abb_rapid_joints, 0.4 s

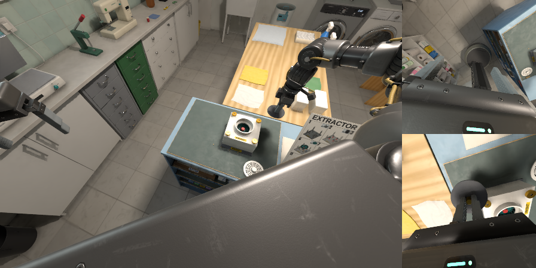R joints 96 69 -116 90 -69 2 64, 450 -562 181, 0 0 -100, -73 68 -1, 12. L joints -47 137 72 127 -81 32 172, 410 280 453, 0 0 -100, 0 -100 0, 110. Torso joints 937. Base. Head -20 58. Camera 115 -24 738, 50 -18 -85, -34 -94 0
T_ROB_R: MoveAbsJ [96.3,69.1,-116.3,89.9,-69.5,2.0,63.7], vmax, fine, tool0;
T_ROB_R: g_MoveTo 12.5;
T_ROB_L: MoveAbsJ [-46.7,137.3,72.3,127.3,-81.3,32.4,172.1], vmax, fine, tool0;
T_ROB_L: g_MoveTo 110.0;
Set_torso [936.9];
Set_base [0.0,0.0,0.0];
Set_head [-19.9,58.0];

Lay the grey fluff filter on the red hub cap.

T_ROB_R: MoveAbsJ [95.8,64.3,-113.7,103.3,-71.5,-1.7,81.0], vmax, fine, tool0;
T_ROB_R: g_MoveTo 0.4;
T_ROB_L: MoveAbsJ [-46.8,137.2,72.3,127.4,-81.2,32.3,172.2], vmax, fine, tool0;
Set_torso [937.7];
Set_head [-19.8,58.0];
